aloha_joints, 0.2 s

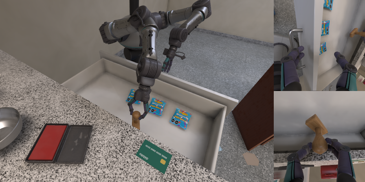R joints 121 -19 -41 78 28 -39 -50, 449 -310 143, 24 -46 -86, 89 46 0, 24, tips 0 -18 95, 8 16 97, -8 18 96. L joints 118 22 67 113 97 38 22, 316 -45 153, 20 -52 -83, 30 -77 56, 61, tips 0 36 97, 8 -36 97, -8 -36 97. Torso joints 219. Camera 677 -476 545, -57 42 -71, 58 82 1
[2.051, 0.380, 1.175, 1.976, 1.695, 0.659, 0.387, 0.73, 0.000, 0.036, 0.097, 0.008, -0.036, 0.097, -0.008, -0.036, 0.097, 2.116, -0.324, -0.714, 1.355, 0.483, -0.672, -0.874, 0.29, 0.000, -0.018, 0.095, 0.008, 0.016, 0.097, -0.008, 0.018, 0.096, 0.219]

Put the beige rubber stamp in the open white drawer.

[2.049, 0.379, 1.171, 1.977, 1.689, 0.656, 0.390, 0.73, 0.000, 0.037, 0.097, 0.008, -0.036, 0.097, -0.008, -0.036, 0.097, 2.022, -0.296, -0.660, 1.355, 0.445, -0.555, -0.806, 0.11, 0.000, -0.006, 0.091, 0.008, 0.007, 0.094, -0.008, 0.007, 0.093, 0.221]
